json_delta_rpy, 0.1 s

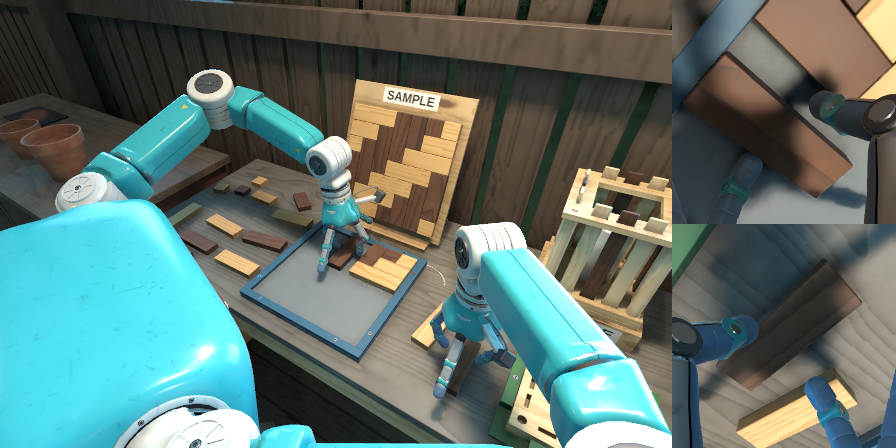R 450 -261 46, 0 0 -100, -30 95 0, 43, tips 0 -29 123, 92 0 112, 0 28 123, -96 0 108. L 471 67 33, 6 -17 -98, 32 -93 18, 44, tips 0 28 124, 96 0 109, 0 -29 124, -96 0 109. Base. Camera 84 -448 588, 45 65 -60, 81 -59 -4

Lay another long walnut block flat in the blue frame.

{"right": {"position": {"x": 0.1, "y": -0.2, "z": -9.9}, "grip": 0.30, "thumb": {"thumb_x": 0.0, "thumb_y": 4.0, "thumb_z": 0.0}, "middle": {"middle_x": 0.0, "middle_y": -3.3, "middle_z": -0.1}}, "left": {"position": {"x": 2.8, "y": -7.0, "z": -0.7}}}
